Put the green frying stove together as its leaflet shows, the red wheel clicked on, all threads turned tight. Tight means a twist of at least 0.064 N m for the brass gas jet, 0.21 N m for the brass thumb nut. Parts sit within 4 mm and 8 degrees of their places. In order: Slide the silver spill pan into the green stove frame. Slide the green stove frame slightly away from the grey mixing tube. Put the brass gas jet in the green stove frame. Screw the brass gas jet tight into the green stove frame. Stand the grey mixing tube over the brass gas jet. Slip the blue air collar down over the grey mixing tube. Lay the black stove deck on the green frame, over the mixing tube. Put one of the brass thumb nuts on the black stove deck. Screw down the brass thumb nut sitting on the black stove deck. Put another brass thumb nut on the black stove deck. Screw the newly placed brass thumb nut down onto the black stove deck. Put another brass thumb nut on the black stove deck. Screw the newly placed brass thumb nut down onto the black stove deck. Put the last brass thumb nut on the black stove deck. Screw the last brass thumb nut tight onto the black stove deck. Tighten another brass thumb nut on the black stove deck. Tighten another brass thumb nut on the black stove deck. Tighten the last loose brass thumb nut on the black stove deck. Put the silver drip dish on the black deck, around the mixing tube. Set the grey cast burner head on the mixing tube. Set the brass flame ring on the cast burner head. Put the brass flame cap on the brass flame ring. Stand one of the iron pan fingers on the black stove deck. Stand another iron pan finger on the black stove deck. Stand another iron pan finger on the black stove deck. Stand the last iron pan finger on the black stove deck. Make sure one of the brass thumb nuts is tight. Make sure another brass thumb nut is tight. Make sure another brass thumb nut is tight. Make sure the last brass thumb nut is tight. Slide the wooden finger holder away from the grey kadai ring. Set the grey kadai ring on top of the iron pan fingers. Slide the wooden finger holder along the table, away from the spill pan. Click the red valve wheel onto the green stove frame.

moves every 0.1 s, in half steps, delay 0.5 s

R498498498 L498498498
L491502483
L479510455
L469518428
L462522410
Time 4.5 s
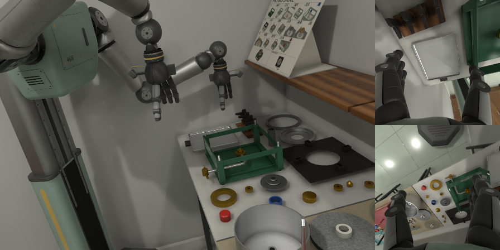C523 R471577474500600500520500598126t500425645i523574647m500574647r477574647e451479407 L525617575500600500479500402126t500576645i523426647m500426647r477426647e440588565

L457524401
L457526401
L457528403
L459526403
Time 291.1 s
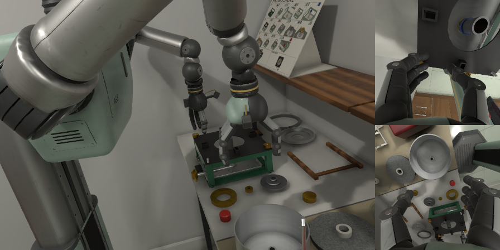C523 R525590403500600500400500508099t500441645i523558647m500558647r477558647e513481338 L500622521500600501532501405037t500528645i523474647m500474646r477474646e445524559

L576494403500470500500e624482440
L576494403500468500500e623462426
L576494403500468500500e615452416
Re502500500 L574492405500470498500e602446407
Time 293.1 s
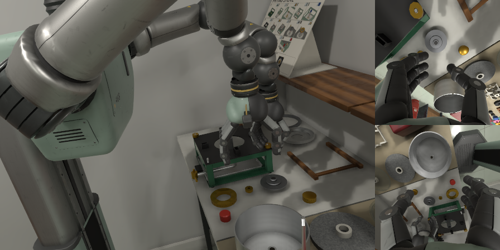C523 R525590408500600501400500508099t500441645i523558647m500558647r477558647e513481345 L550618466500600501584500445037t500528645i523474647m500474646r477474646e516517525

B498560501
B498559501
B498555501
B499550501
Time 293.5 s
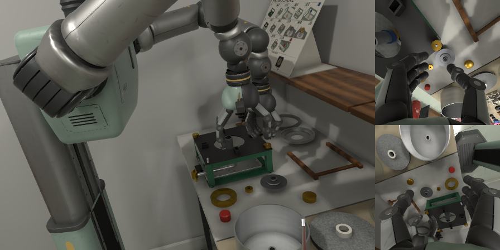C523 R525590432500600501400500507099t500441645i523558647m500558647r477558647e513481368 L550618490500600500584500445037t500528645i523474647m500474646r477474646e515517548

B499543501
B499535501
B499525500
B500514500
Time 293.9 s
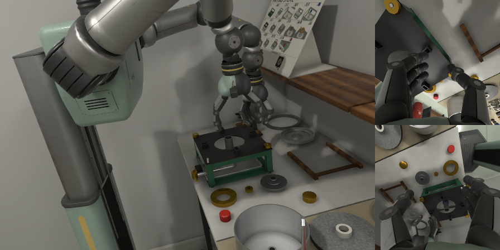C523 R525590459500600500400500507099t500441645i523558647m500558647r477558647e513481394 L550619517500600500584500446037t500528645i523474647m500474646r477474646e515517574

hold
hold
R499530486500520500500t500503500i500499500m500499500 B500500500
R503564482500544500500t500506500i500496500m500496500r500497500
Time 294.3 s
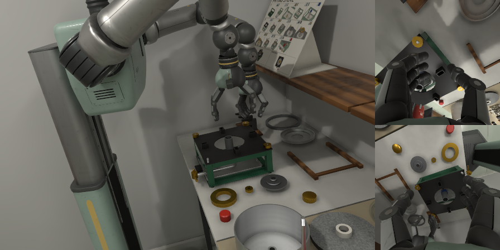C523 R525590475500600500400500507099t500441645i523558647m500558647r477558647e513481409 L549619533500600500584500446037t500528645i523474647m500474646r477474646e515517590

R507590480500558500500t500509500i500492500m500493500r500493500
R508600475500566500500t500510500i500490500m500490500r500490500e531576488
R508606467500570500500i500488500m500489500r500489500e527580486
R508604463502570500500t500506500i500488500m500488500r500489500e521584483
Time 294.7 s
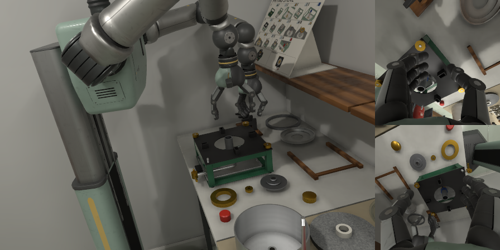C523 R525593474500600501401500513099t500441645i523558647m500558647r477558647e514482411 L549618533500600500584500446037t500528645i523474647m500474646r477474646e515517591

R506604464502570500500t500504500i500488500m500488500r500489500
R506606470502568500500t500505500i500488500m500488500r500489500e510606469
R505608482502566500500t500506500i500488500m500488500r500489500e507614478
R501604492500562500500t500508500i500489500m500488500r500488500e501608492
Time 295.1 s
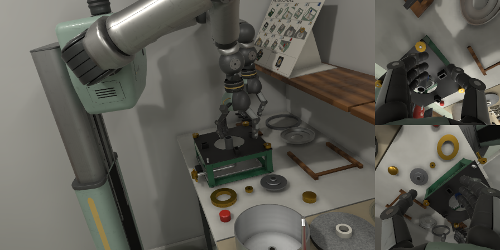C523 R527612471500600500415500552083t500450645i523550647m500550647r477551647e519494409 L550619534500600500584500446037t500528645i523474647m500474646r477474646e514517591

R498586506498544498500t500509500i500495500m500495500r500495500e503578516
R495570512498526498500t500510500i500496500m500495500r500494500
R497534510498512498500t500511500r500496500
R498506504t500502499i500497499m500497499r500496499
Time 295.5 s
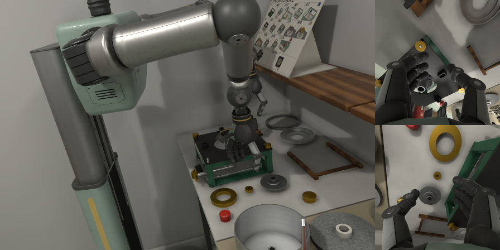C523 R529639464499600502459498591062t500455645i523535647m500535647r477537647e523521403 L549618534500600500584500446037t500528645i523474647m500474646r477474646e514518592

R498498500t500510498i500493499m500493499r500492499
Rt500502500i500499500m500499500r500499500
R498500498t500502500r500499500
R498510498t500502500r500502500
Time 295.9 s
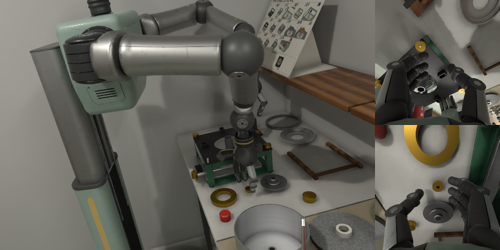C523 R529653465500600501482500598046t500465645i523528647m500528647r477529647e524534407 L550618534500600500584500446037t500528645i523474647m500474646r477474646e514517591

R498522498t500502500m500502500e496526498
R498526498e494534496
R498522496r500501500e494530496
R496512496e496520498
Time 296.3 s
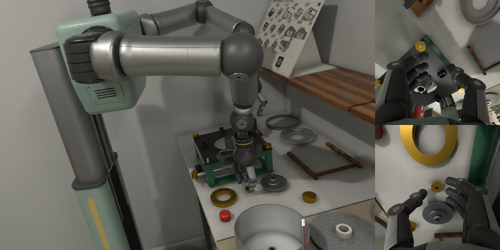C523 R529653465501600501482500598038t500470645i523525646m500525646r477525647e524534407 L549618534500600500584500446037t500528645i523474647m500474646r477474646e514517591

hold
hold
Ri500501500
Rt500501500i500499500m500499500r500499500
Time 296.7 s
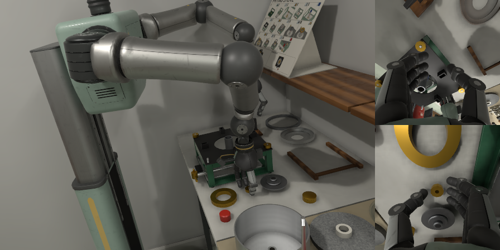C523 R529659465500600501482500598038t500471645i523526647m500527646r477526647e523540407 L550618534500600500584500446037t500528645i523474647m500474646r477474646e514517591

Rt500505500i500495500m500495500r500495500
Rt500508500i500492500m500492500r500492500
Rt500502500i500500501m500500501r500500501
Rt500506499i500498500m500498500r500498500
Rt500511497i500495499m500495499r500495499
Rt500513496i500493498m500493498r500493498
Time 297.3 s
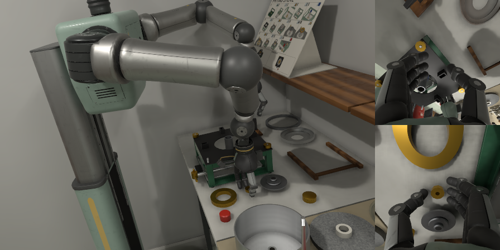C523 R529659465501600501482499598036t500472645i523526646m500526646r477526646e523541406 L549618534500600500584500446037t500528645i523474647m500474646r477474646e514517591

hold
Rt500509497i500495499m500491498r500495499
hold
Rm500490498
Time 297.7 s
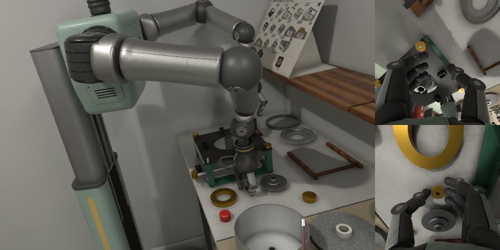C523 R529659465501600501482499598025t500478644i523521646m500522646r477521646e523541406 L549618534500600500584500446037t500528645i523474647m500474646r477474646e514517591

R498498498500496500500i500498500r500498500
R498480498500484500500m500489498
R496460496500470500500
R491452493500448500500t500508498m500487497
